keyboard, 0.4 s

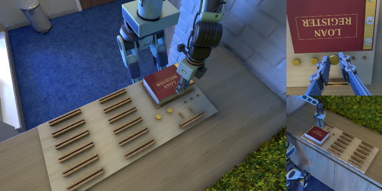R 189 565 358, 0 100 -2, 74 1 67, 23. Base. Camera 687, 2 87 49, 100 -3 0

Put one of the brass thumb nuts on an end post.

> d20 r13 w78 q15 x23
